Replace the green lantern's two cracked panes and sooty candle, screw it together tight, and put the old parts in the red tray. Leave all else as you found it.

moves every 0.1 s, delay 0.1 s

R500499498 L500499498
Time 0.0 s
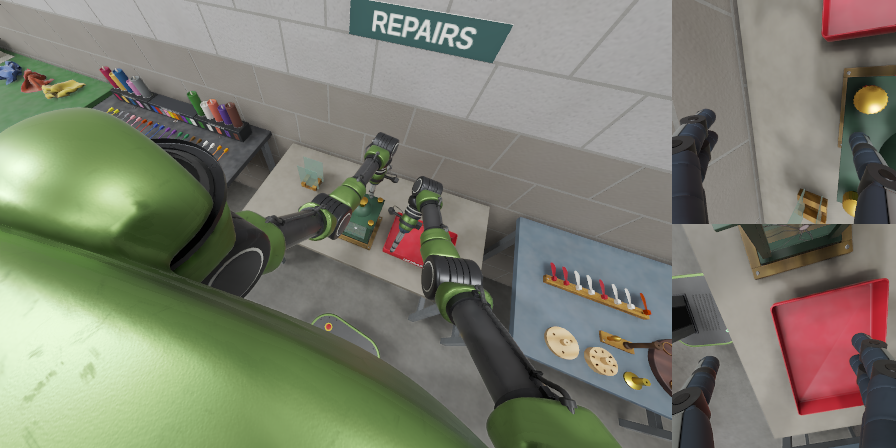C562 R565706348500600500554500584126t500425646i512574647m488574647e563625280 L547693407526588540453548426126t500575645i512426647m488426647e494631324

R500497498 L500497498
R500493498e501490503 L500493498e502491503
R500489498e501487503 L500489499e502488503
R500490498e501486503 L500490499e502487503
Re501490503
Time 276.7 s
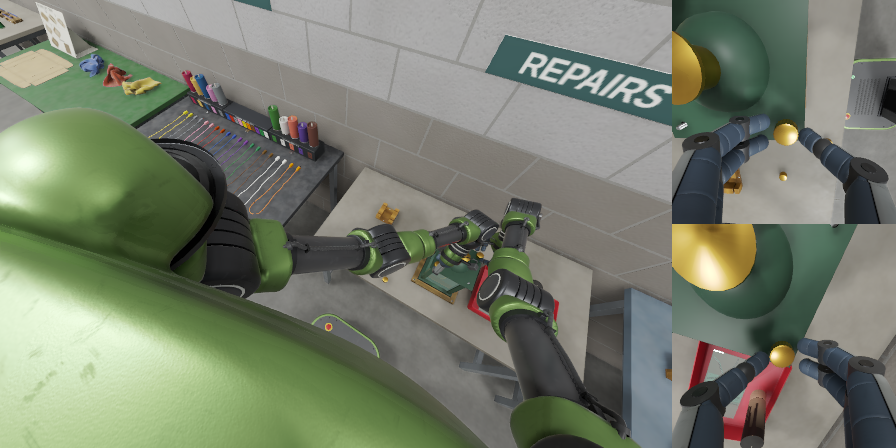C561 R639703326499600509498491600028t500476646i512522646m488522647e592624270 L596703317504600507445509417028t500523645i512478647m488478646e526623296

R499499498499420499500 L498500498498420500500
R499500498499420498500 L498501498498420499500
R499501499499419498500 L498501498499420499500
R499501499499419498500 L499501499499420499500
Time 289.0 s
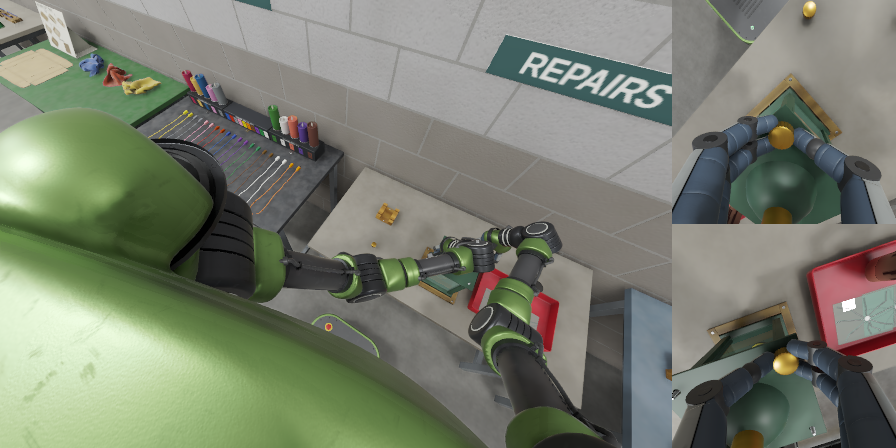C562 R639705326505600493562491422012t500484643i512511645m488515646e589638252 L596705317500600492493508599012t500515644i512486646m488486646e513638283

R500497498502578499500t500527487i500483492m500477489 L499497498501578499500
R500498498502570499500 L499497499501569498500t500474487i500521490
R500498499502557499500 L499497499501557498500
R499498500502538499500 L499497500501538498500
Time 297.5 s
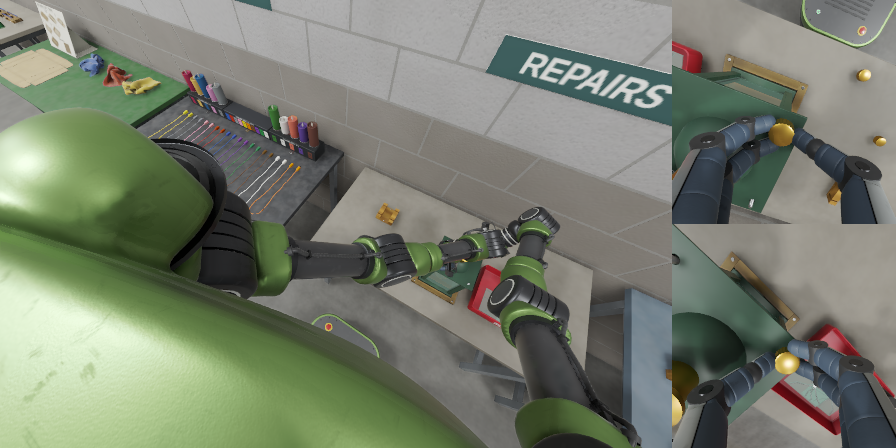C562 R638705326507600502595493530012t500485643i512512645m488516646e597624266 L595705317507600498405507529012t500515643i512483646m488489645e528622290

hold
hold
hold
R498498498500500500500
hold
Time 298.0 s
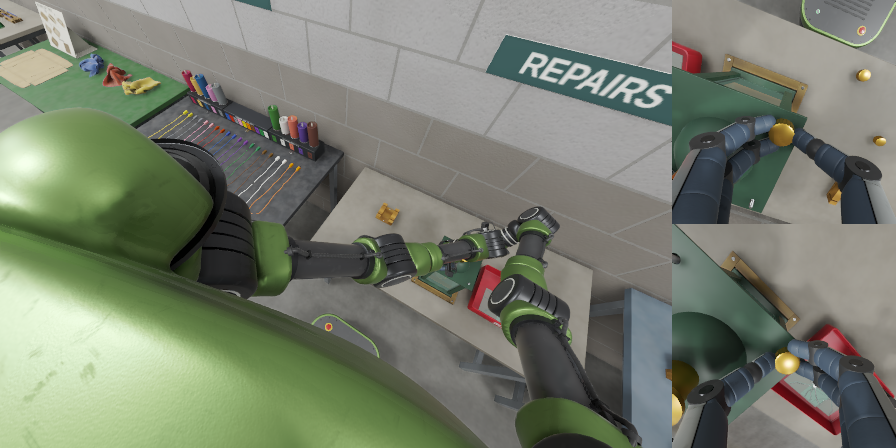C562 R638705326506600502595493531012t500485643i512512645m488517646e597623266 L595705317506600498405507529012t500515643i512484646m488489645e528622290

hold
hold
R498498498500500500500
hold
hold
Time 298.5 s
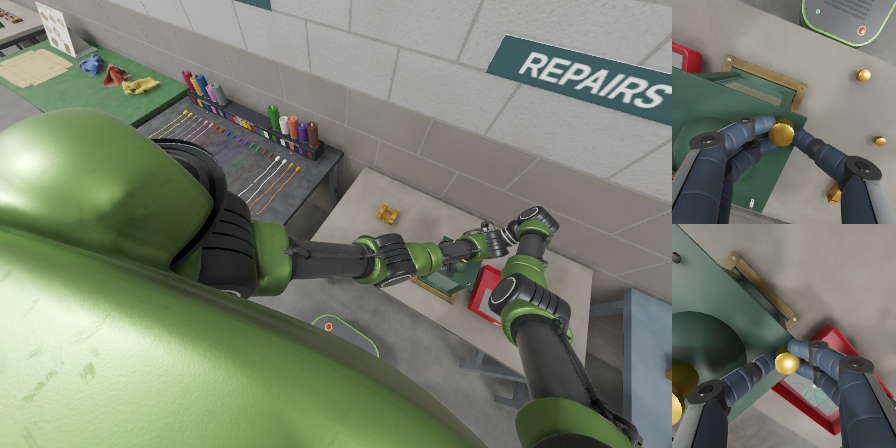C562 R638705326506600501595494532012t500485643i512512645m488517646e597623266 L595705317506600498405507529012t500515643i512484646m488489645e528622290

hold
Rt500519491i500487494m500481492 Lt500482492i500519492m500513494
R499497498501502500500t500507498i500495499m500493498 Lt500494498i500507498m500504498
R500497497501503500500t500499500i500501500m500501500 L498497499t500501500i500499500m500499500
Rt500498500i500502500m500502500 Lt500502500i500498500m500498500
Rt500497500i500503500m500503500 Lt500502500i500497500m500497500
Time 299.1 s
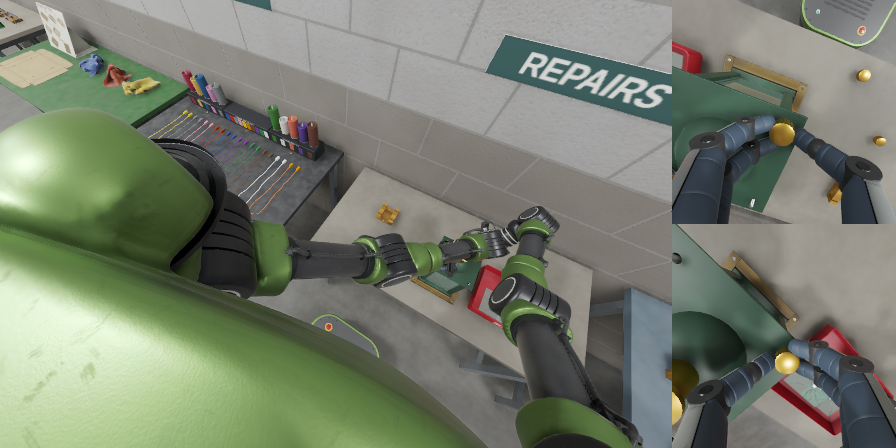C561 R638705326506600502595494531014t500484644i512513646m488518646e598623266 L595705317507600498405507530014t500517644i512483646m488488645e528622290

Rt500497499i500503499m500504500 Lt500503500i500496500m500496500
Rt500487500i500515500m500512500 Lt500514501i500488500m500482500
Rt500481501i500522500m500514500 Lt500518501i500486500m500476500
Rt500486502i500517501 L498499500t500513501m500482500
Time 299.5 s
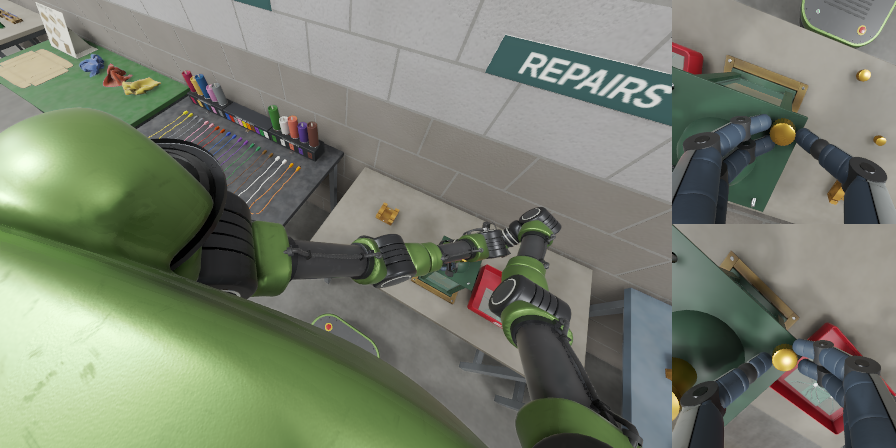C561 R638705326506600502595494530026t500478644i512519645m488522646e598623266 L595704317507600498405507530025t500522644i512477646m488482646e528623290

R497498500i500508500 Lm500492501
Rt500496500m500503500
Rt500496500i500499500
Lt500501500m500501500
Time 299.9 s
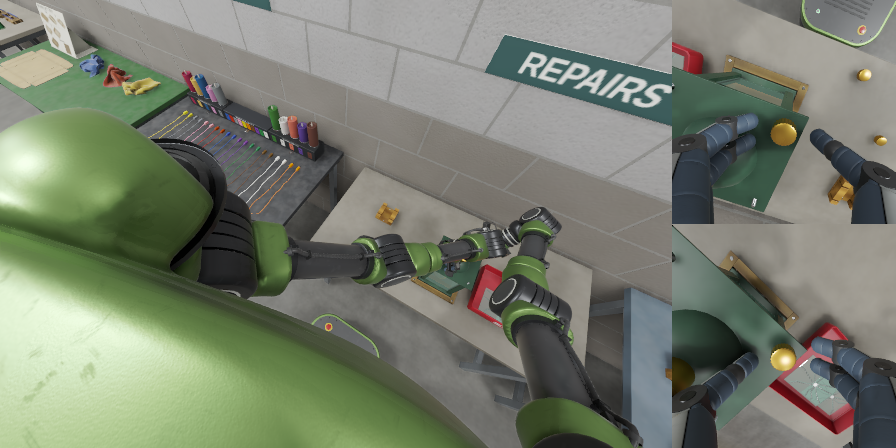C561 R638705326506600502595494530052t500465645i512535646m488534646e597623266 L595705317507600498405507530052t500535645i512466646m488465647e528623290

R496498500500501499500
R497498500 L497498499
R497497500t500497500
R498495500 L497497499500500498500
R498492500 L496495499502500493500
R499490500 L495492499505500486500
R499488499t500501500 L495489499507500481500
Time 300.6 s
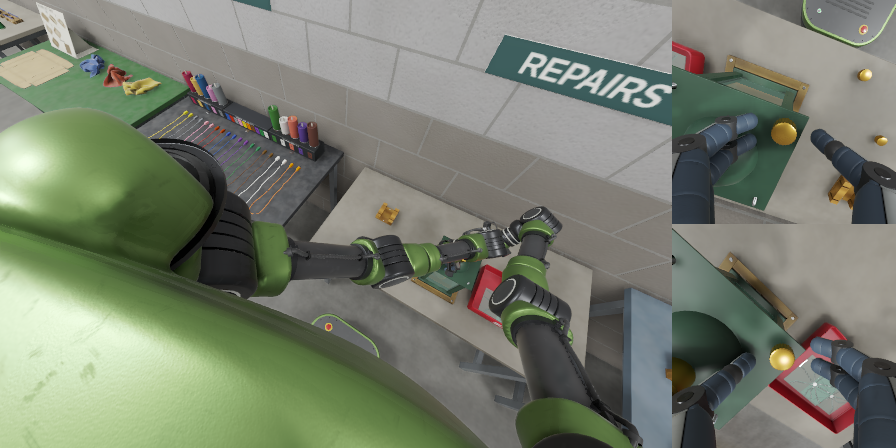C561 R638704326506600502595493529054t500462646i512534646m488534646e597623266 L595704317508600499405509530053t500535645i512466646m488465647e526625290

R500487499501500499500t500502500 L494487498508500479500
R499485499507500495500 L495485499507498482500
R499483498513500491500 L494484500505497486500
R498482497518500487500t500501500 L495483501503495489500
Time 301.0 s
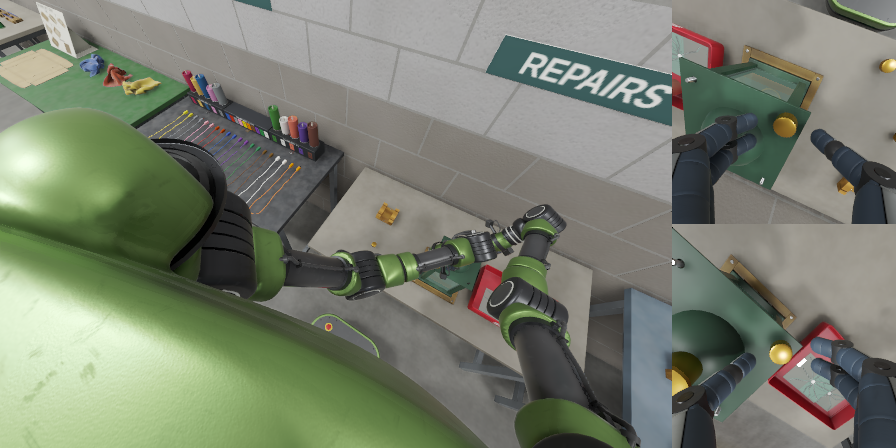C561 R639701327507600503595492529054t500463646i512534646m488534646e597625265 L595701317528596506408524531053t500535645i512466646m488465647e512638285

R497480496520500486500 L494483501502495491500
R496480496521500485500 L494483502502494492500
R495478497521499485500 L493482503502492491500
R491473496519495486500 L486475508503480482500
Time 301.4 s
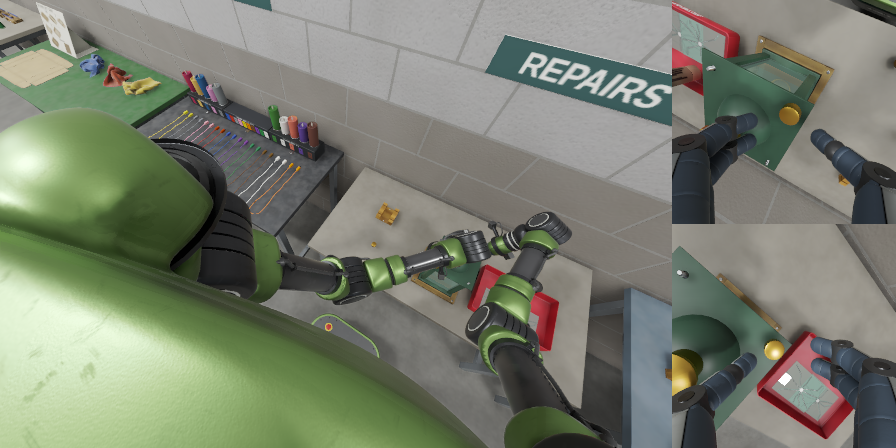C561 R639695327521595522593474526053t500464646i512534646m488534646e587639253 L594696318537592510410533527053t500535645i512466646m488465647e505642284

R485467495517489487500 L477468514503467472500
R473468493518478485500 L465464522500455467500
R460472490519467481500 L455464529495449467500
R448479488517461480500 L450471533488444471500
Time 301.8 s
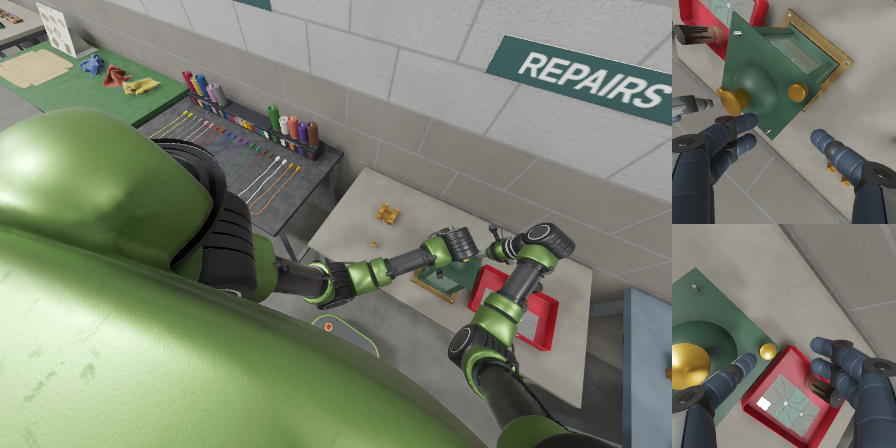C561 R636687326530585543586456527053t500464646i512534646m488534646e578647242 L589688322552581525415553504053t500535645i512466646m488465647e493648282

R442484487513459480500 L448480535482441475500
R441489488508457479500 L447488538477440479500
R443493489504454477500 L446496541473439483500
R444495490500450476500 L446504542470439486500
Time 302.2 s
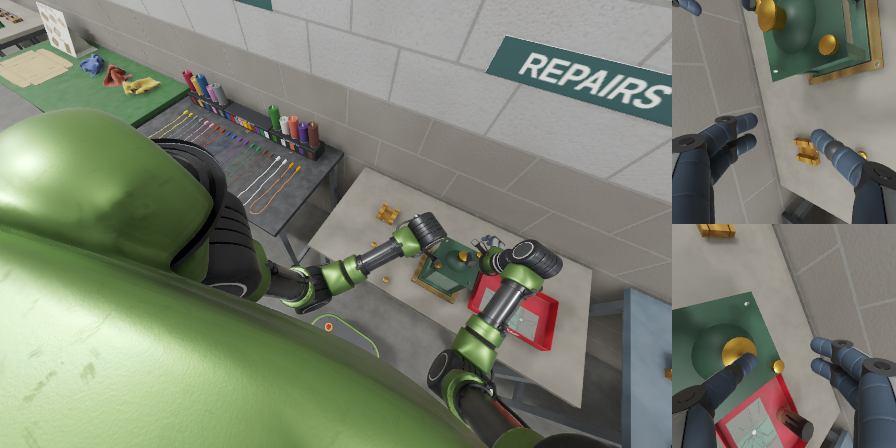C561 R621681323524571567558435548053t500464646i512534646m488534646e567653229 L575680333552571546447570452053t500535645i512466646m488465647e480653281

R443496490496449475500 L449513540468439488500
R440497490493449475500 L455523535467440490500
R438498489491450475500 L462532530466440493500
R437501489490450475500 L469540524466439495500
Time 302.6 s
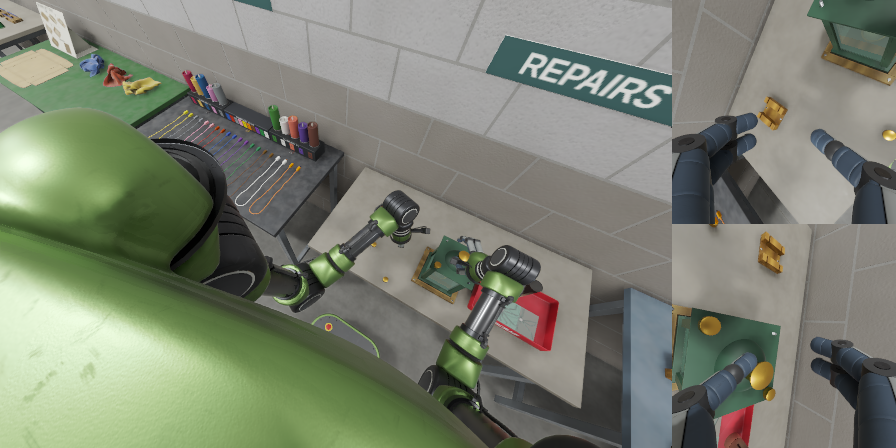C561 R604679320504568573509427567053t500464646i512534646m488534646e559655222 L559683345532581549500552414053t500535645i512466646m488465647e475654283

R438504489489450475500 L476547519467439497500
R441509490487449476500 L482555515469438499500
R445514491486449476500 L487563512471437500500
R450521493485449476500 L489568510475435501500
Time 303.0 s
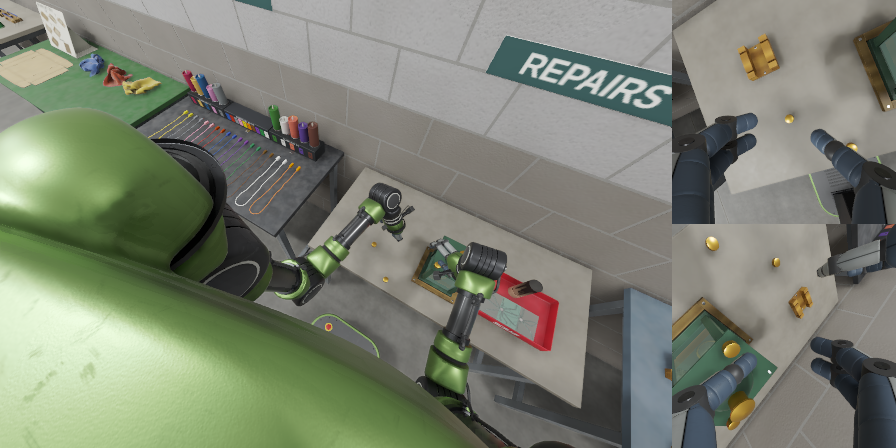C561 R585680317487577563455439565053t500464646i512534646m488534646e555655217 L551697352509595531557520421053t500535645i512466646m488465647e476653288

R455528494485448476500 L491571508479434501500
R461535495484448476500 L491573507484433501500
R467542495484447477500 L491573506488433501500
R473548496484447479500 L491569506493436500500
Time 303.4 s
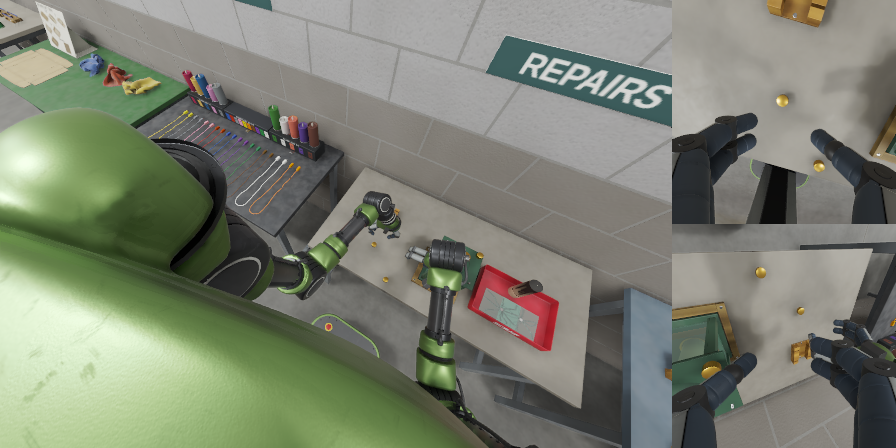C561 R570688315480589540414465537053t500464646i512534646m488534646e554655216 L548718354495600507596507472053t500535645i512466646m488465647e477652291

R478554497485446481500 L492563505498442499500
R482558498486446484500 L494551504501454499500
R484561499487446486500 L496537502502466499500
R486562499489446489500 L498522501502480499500
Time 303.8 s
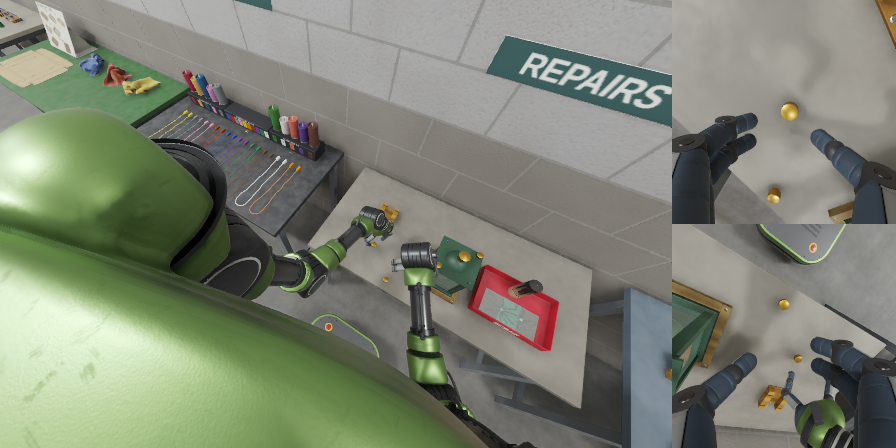C561 R563704314485598514402487487053t500464646i512534646m488534646e553655217 L545738356493600496594508534053t500535645i512466646m488465647e478652292

R487563498491445491500
R487563498494445494500
R487562497497446496500
R488556497499451498500
